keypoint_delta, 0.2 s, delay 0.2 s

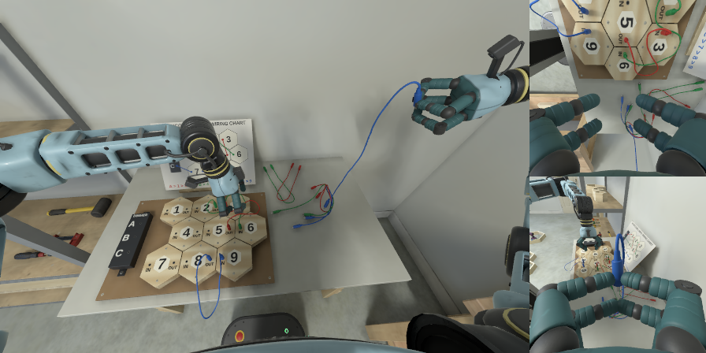R 303 188 353, -89 42 20, 18 -9 98, 5, tips 19 -10 108, 19 11 108, -19 5 106, -19 -5 106. L -75 417 281, 22 97 2, -9 0 100, 39, tips 19 28 112, 19 -28 112, -19 -28 112, -19 28 112. Base. Head -5 48. Camera 671, 0 74 67, 100 0 0

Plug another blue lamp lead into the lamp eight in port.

R476467498491474509487467498t500506496i500489492m500491493r500509493 L500500500499500504500500495t500500500i500500500m500500501r500500500 B500500500
